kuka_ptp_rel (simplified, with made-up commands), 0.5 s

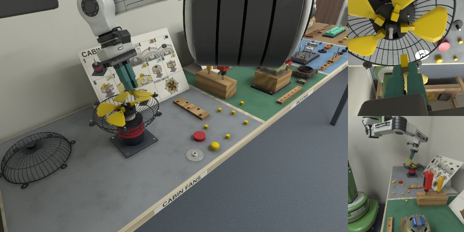R joints 52 93 -101 98 -78 96 -148, 723 -35 227, -33 -8 -94, 22 -97 0, 9. Torso joints 517. Base. Camera 175 215 531, 65 -48 -59, -63 -78 -7

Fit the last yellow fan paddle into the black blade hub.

PTP_REL {A1 -2.15, A2 -2.35, A3 -2.23, A4 -0.86, A5 -3.20, A6 -1.77, A7 -2.76}
GRIP(0.0)
